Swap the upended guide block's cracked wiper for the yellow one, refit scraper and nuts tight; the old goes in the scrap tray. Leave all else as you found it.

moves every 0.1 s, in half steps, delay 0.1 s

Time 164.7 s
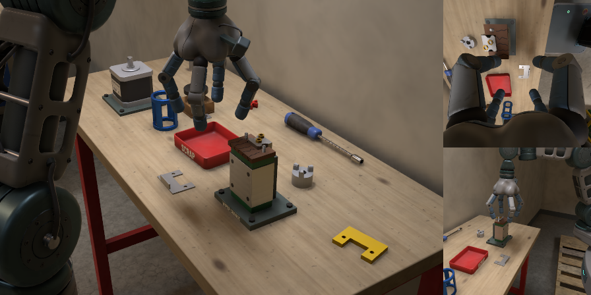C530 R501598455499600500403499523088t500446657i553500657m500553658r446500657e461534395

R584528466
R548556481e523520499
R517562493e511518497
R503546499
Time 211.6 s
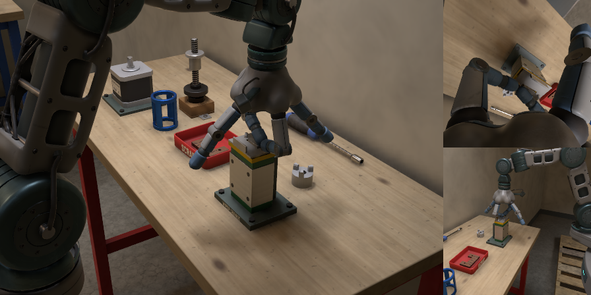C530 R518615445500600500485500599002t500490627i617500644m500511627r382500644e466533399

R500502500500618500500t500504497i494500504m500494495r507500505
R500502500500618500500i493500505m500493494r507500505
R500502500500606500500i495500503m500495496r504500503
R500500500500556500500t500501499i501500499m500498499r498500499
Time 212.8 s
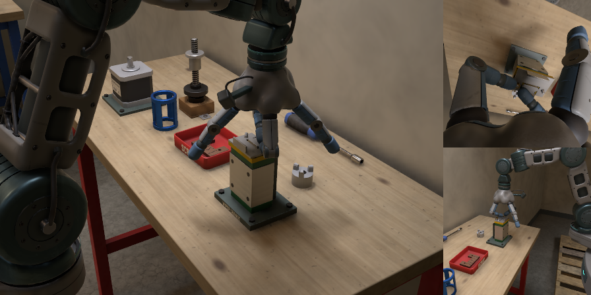C530 R518615445500600500481500598010t500486627i616500644m500514628r383500644e465533399

R500500500500384500500t500505500i505500496m500495500r495500496
R501500498500394500500
R499500502500410500500t500505500m500495500
R500500500500446500500t500505500m500499500
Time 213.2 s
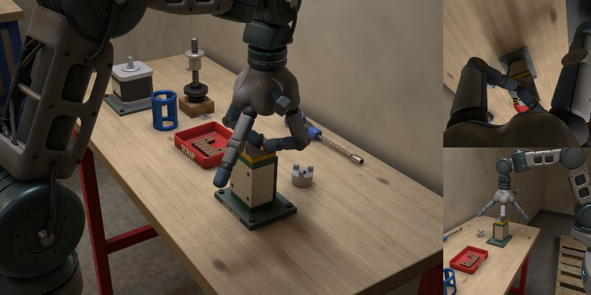C530 R518615445500600500414500550004t500489627i623500639m500512628r376500638e467534397

Rt500502498m500498497r501500501
Ri497500502m500497496r503500503
Ri496500504m500496496r505500504
R500502500500510500500i495500504r505500504
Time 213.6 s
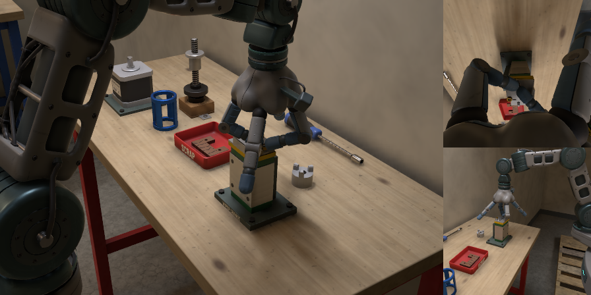C530 R518615445500600500404500528002t500490627i623500639m500511627r377500639e467535396

R500500500500550500500i493500505r504500503
R500502500500594500500t500502498i494500505r507500505
R500502500500614500500i493500505m500495497r507500505
R500500500500616500500t500503497i494500505m500495496r507500505
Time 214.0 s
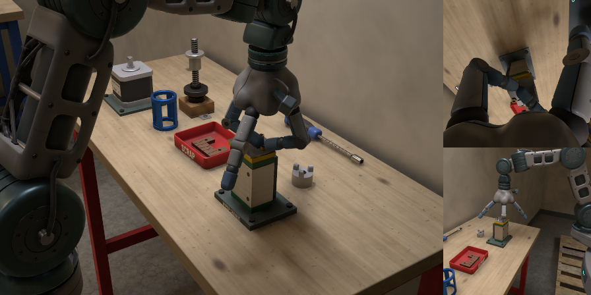C530 R518615445500600500427500569002t500490627i616500645m500511627r384500644e466534397

R500500500500618500500i494500504r506500504
R500502500500618500500t500504497i494500504m500494496r506500504
R500502500500618500500i497500502m500494495r506500504
R500500500500616500500t500504496i495500503r506500504
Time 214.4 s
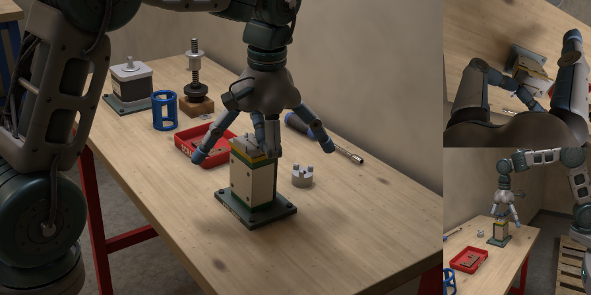C530 R518615445500600500496500600002t500490627i610500650m500511627r390500649e465533399

R500502500500616500500t500505496i495500503m500493494r506500504
R500502500500606500500t500504497i497500502m500494496e501500504
Rt500501499i501500499m500498499r499500499
R500500500500498500500t500499500i503500498m500501500r496500497
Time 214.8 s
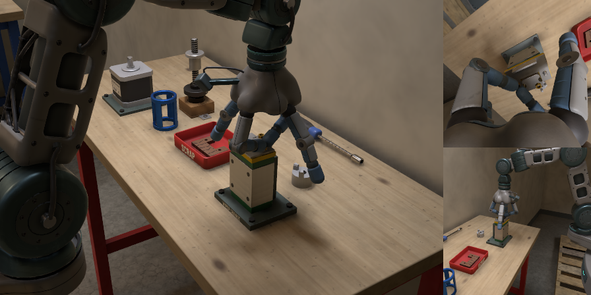C530 R518615445500600500573500569002t500490627i605500652m500511627r396500653e464532400

R500502500500442500500t500496500i503500498m500504500
R500502500499402502500
R500500500499384502500
R499498502500382500500i506500496r494500497
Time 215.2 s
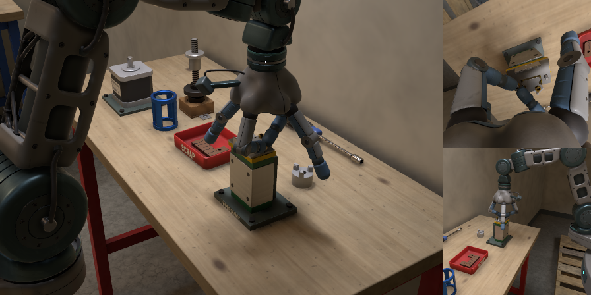C530 R518615445500600500546500589008t500487627i608500651m500513627r393500650e465533400

R500498500500382500500i511500492r489500493
R501500498500382500500i513500491r487500491
R500500500500382500500i511500492r490500492
R500500500500384500500t500505500i508500493m500495500r492500493
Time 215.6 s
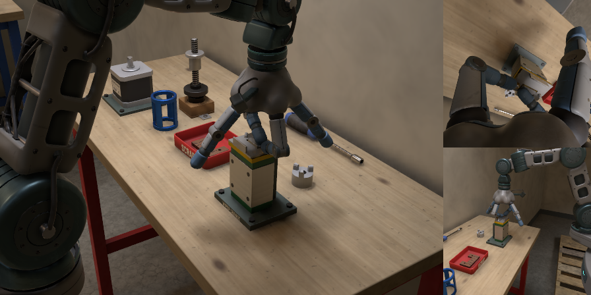C530 R518615445500600500450500587010t500486627i618500643m500515627r382500643e466534398

R500500500500394500500
R500500500500412500500t500505500m500495500
R500500500500450500500t500500499m500500499
R500502500500494500500t500501498i499500501m500498497r501500501
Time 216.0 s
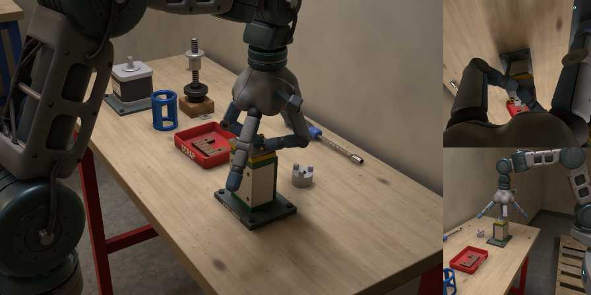C530 R518615445500600500407500537002t500490628i624500638m500511628r376500638e467534397

R500502500500548500500i497500503r503500503
R500500500500590500500t500502499i496500504m500497498r504500504
R500500500500610500500i495500504r505500504
R500500500500616500500i495500504m500496498r505500504
